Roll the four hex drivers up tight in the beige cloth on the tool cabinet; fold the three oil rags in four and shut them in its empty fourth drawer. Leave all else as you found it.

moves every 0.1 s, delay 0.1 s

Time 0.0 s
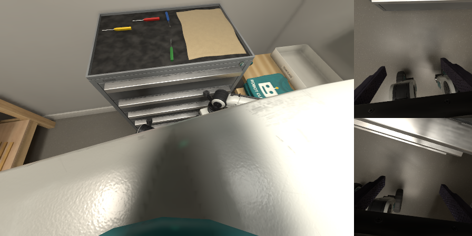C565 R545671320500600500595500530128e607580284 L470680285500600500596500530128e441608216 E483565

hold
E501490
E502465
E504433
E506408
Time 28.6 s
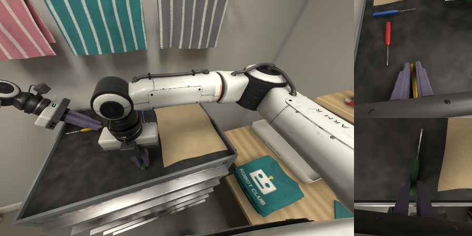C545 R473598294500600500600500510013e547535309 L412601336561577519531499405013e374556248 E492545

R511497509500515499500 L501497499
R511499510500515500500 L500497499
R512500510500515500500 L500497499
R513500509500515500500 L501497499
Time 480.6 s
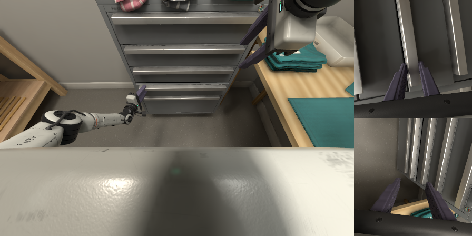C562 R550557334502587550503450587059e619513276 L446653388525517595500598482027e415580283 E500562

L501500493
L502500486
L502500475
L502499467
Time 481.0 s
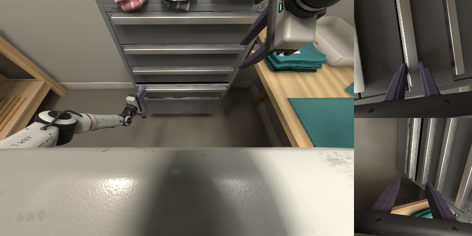C562 R550557334502587550503450587059e619513276 L446653382525517595500598482027e410579281 E500562

L502499463
L502499463
L502498465e479492492
L502498467
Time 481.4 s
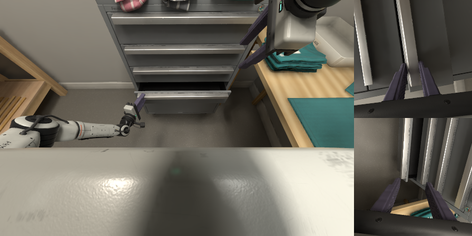C562 R550557334501587550503450587059e619513276 L447653368525518595500598482027e402577277 E500562

L502498469497501500500
L502497470
L503497470
L503497472
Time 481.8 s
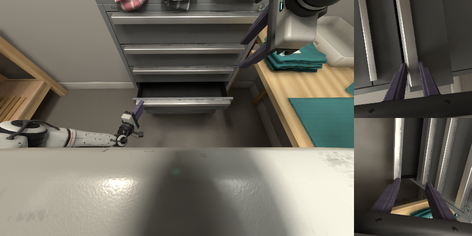C562 R550557334502587550503450587059e619513276 L447653354525518595500598481028e396576273 E500562

L503497473e489494494
L503496474
L503496476
L503496478
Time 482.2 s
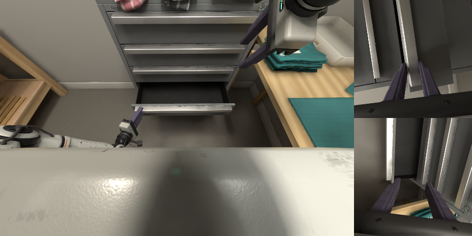C562 R550557334502587550503450587059e619513276 L447653342525519595500598481028e392576268 E500562

L503496479
L503496480
L503495481
L503495482
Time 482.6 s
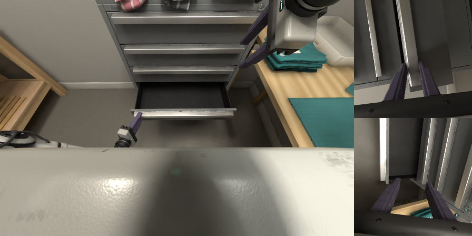C562 R550557334502587550503450587059e619513276 L447653334526519595500598481028e390577266 E500562

L503495483e495495498
L503495484
L503495486
L503495487
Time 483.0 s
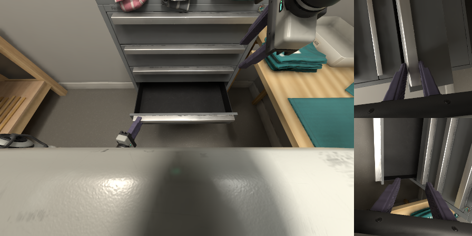C562 R550557334502587550503450587059e619513276 L447653326526519595500598480028e389577263 E500562

L503495487
L503494488
L503494492
L503494496
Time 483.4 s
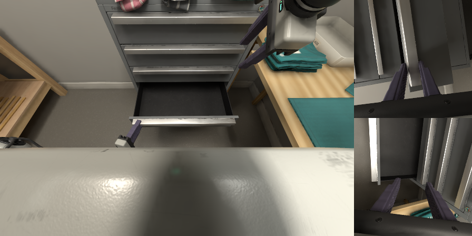C562 R550557334502587550503450587059e619513276 L447653322526519595500598480028e388578261 E500562

hold
hold
L503494497
L503494495
L503494490e492497492
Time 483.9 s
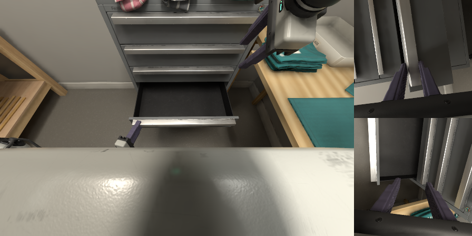C562 R550557334502587550503450587059e619513276 L447653321526519595500598480028e388578261 E500562

L503494488e491498489
L503494489
L503494493
hold
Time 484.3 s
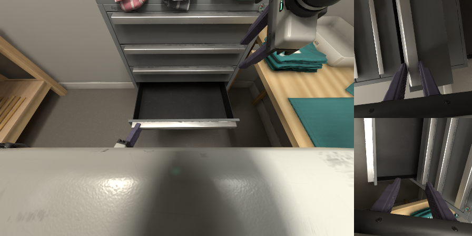C562 R550557334502587550503450587059e619513276 L447653317526519595500598480028e387579257 E500562

hold
hold
L503494498
L503494495
L503494491
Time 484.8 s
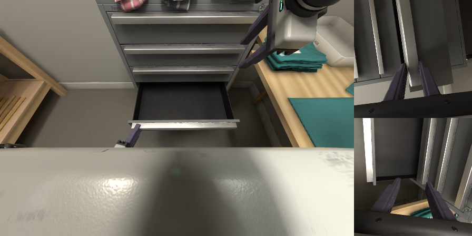C562 R550557334502587550503450587059e619513276 L448653316526519595500598480028e386579257 E500562

L503494488
L503494489
L503494492
hold
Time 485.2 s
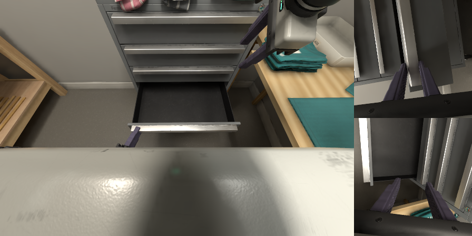C562 R550557334502587550503450587059e619513276 L448653312526519595500598480028e386579255 E500562

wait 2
L502494498
L502494495
L503493491
L503493488
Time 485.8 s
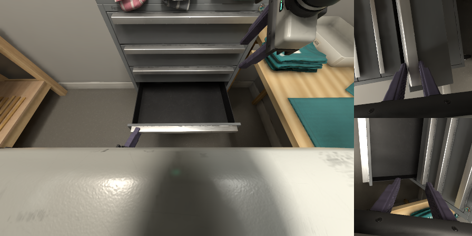C562 R550557334502587550503450587059e619513276 L448653310526519595500598480028e386580255 E500562

L503493489
L502493493
L502493497
hold
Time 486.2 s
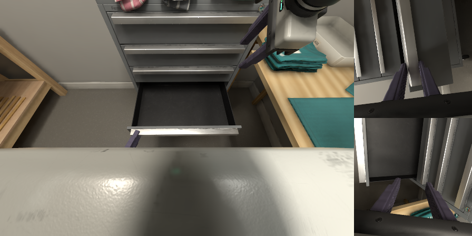C562 R550557334502587550503450587059e619513276 L448653307526519595500598480028e386580253 E500562

hold
E499492
E496469
E492441
E489422
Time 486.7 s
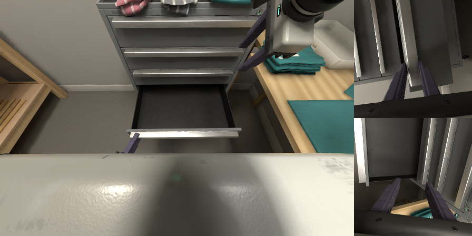C560 R550558334501587550503450587059e619514276 L447654306525519595500598480028e386581252 E500560

E490424
E493447
hold
hold
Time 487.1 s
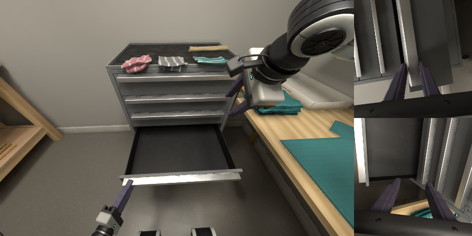C541 R545564331499587550499450587059e617520277 L444660299521519596501598480028e385587243 E497541

hold
hold
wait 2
L502493499499500500522
hold
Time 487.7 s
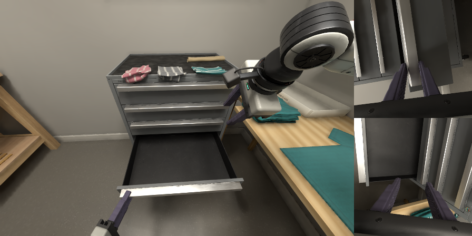C540 R545565331499587550499450587059e617520277 L444661299521520596501598480028e385588242 E497540

hold
L500499499
hold
hold
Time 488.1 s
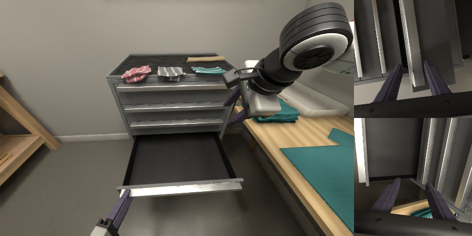C540 R545565331499587550499450587059e617521278 L444659299521520596501598479050e384587243 E497540

hold
L500500497
L499499493
L498498488
L498497484
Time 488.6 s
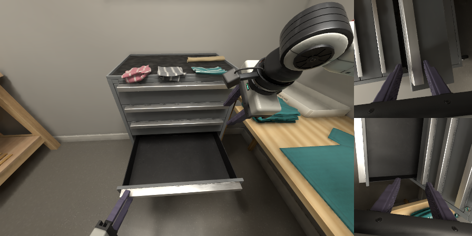C540 R545565331499587550499450587059e617521278 L444658296521520596501598479050e383587241 E497540

L496495485
L495491488
L495480492499500500500e485485488
L494469494
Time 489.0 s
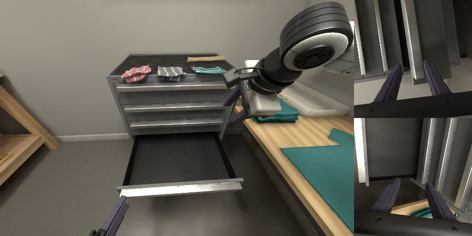C540 R545565331499587550499450587059e617521278 L443655291521521596501598478050e381585239 E497540

R500499502501500500500 L495463498499500500500
R500498505503499500500 L497461503
R501497510506499501500 L500463514500498500500
R501495515509499501497 L503466526501497500503
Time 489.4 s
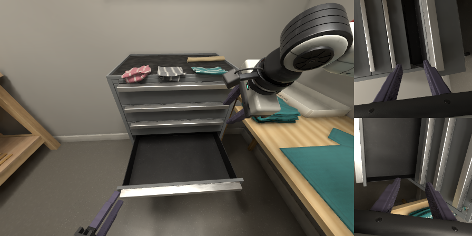C540 R545564334498584554498446584059e617521277 L441637292519523595502597476050e372572233 E497540

R501494518510498501500 L505467537501497501500e496486509
R500494518511498501500 L506467542500497501500e498487513
R500494518511499501500 L506467540500497501500e499489513
R500494517511499501500 L505467537
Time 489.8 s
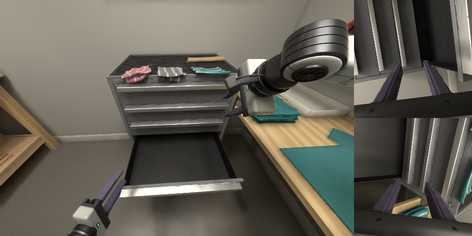C540 R545561342496574567498433574056e619523276 L443623309514523596501597476050e370567238 E497540

R500494517511498501500 L505465534501498500500
R500494517510498501497 L505463531501497500500
R500494518510498501500 L505463530501497501500
R500494518511498501500 L504462529501497501500
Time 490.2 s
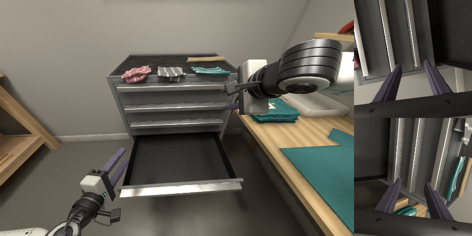C540 R545559350492563577497422563053e621526274 L445607324511522597501597477053e370563243 E497540

R499495517511499501500 L504462528501497500500e504489519
R499494517511499501500 L504462528502497500503
R499494517511499500500 L504462529502497501500
R500494517511500500496 L504462529501497501500
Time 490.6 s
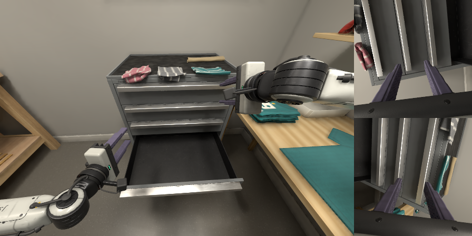C540 R545556357491549587496413549053e622530274 L447590336506520598501598479053e372558251 E497540

R500495517510501501500 L505463530501497501500
R500495518510501501500 L505464530501497501500
R499494517511501500500e497505504 L506465531501497500500e513485525
R499494517511501500500e497506505 L506465532501496500500
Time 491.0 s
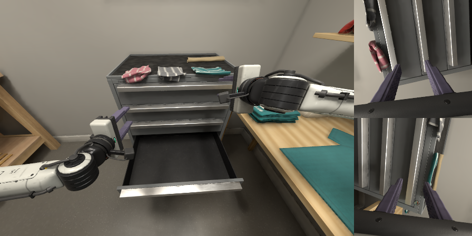C540 R544554365492535593498406535049e621533276 L449574350502520598501598480056e377553261 E497540

R499494517511501501500e497507505 L506466533502496501500
R500495517511501501497 L507467533502497501503
R499495517511500500500 L508467533501497501500
R499496516510500500500 L508468532501497500500
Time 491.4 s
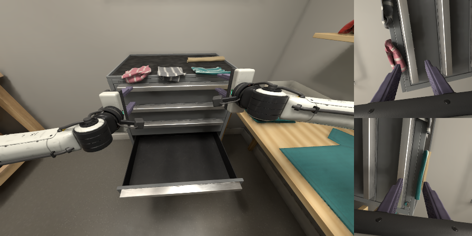C540 R544552373492519598499402519046e619536278 L452560365496518598501598482056e384547272 E497540

R499496512508501500500 L506476525501498500500
R499497507505501500500 L504485516501498500500
R499498503 L502493507
L501498502
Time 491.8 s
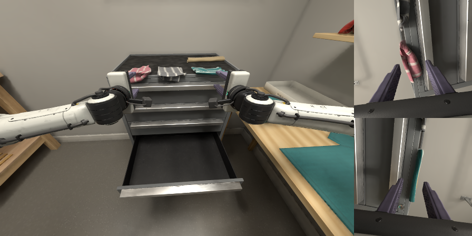C540 R544551376493511599499401511046e617539280 L454552372493517598501599483059e389544278 E497540

R500500500
hold
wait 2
R500499503 L500500502
R500499506501500500497 L500500505501500501497
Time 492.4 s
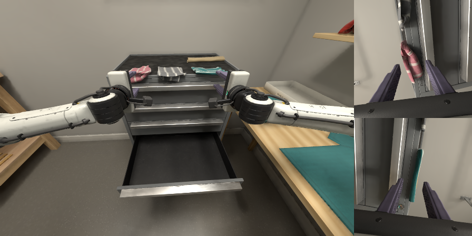C540 R544550377493511599499401511046e617539280 L454552373493516598501599484059e390544278 E497540

R499500511 L500500509
R499501515 L500500512501500500500
R499500515 L499499513502500500500
R499500514 L499499512
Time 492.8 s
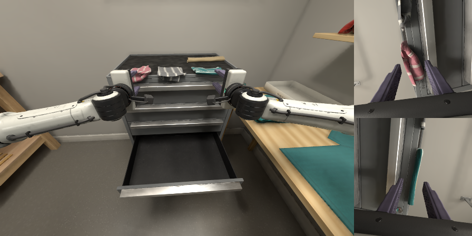C540 R543550382493510599499400510043e615539282 L454552378493514599501599486056e391545279 E497540

R499500513499500500497 L500499511
R499500512 L500499511
R500500511 L500500510
R500500511e495497504 L499500510
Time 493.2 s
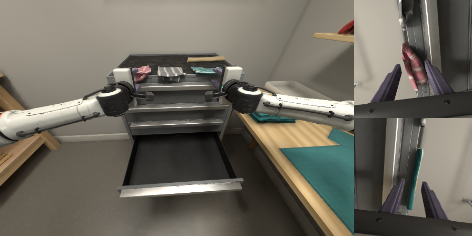C540 R543550388493511599499401511040e613539284 L454552383493514599500599486056e393545280 E497540

R499501511e497497503 L499500509
R499500510 L499501508e502497502
R499501508 L500501508
R500500507 L500500506
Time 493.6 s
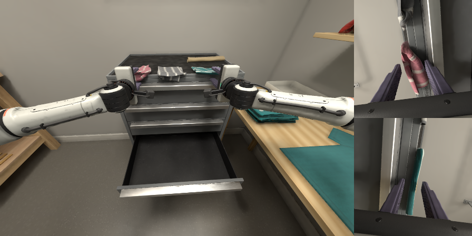C540 R543550392493511599499401511040e611538286 L453551386493514599500599486056e394544281 E497540

R500501505 L499501504
R500500503 L500500503
R499500501
L500500500
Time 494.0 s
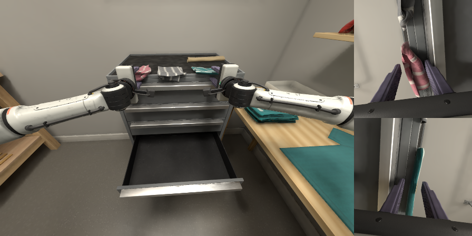C540 R542551394493511599499401511040e610538287 L453552388493514599500599486056e394544282 E497540

R500500500
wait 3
R500498500 L500498500500500500497
R500495500 L500495500500500500494
R500491500 L500491500
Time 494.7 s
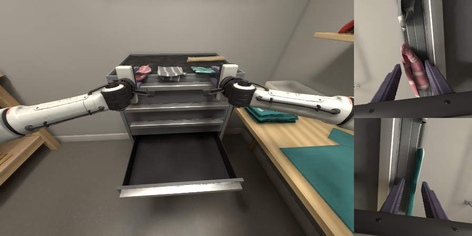C540 R542550394493511599499401511040e610538287 L453551388493514599500599486056e394544281 E497540

R500488500 L500488500500500500493
R500488500 L500488500
R500490500500500500497 L500490500500500499493
R500494500 L500492501
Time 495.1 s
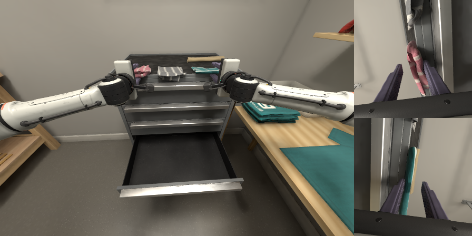C540 R542545394493511599499401511040e610536287 L453547388493514599501599486042e394542282 E497540

R500497501 L500494501500500500496
R500499502 L500496501
R500499504 L500498502
R500500506 L500500503
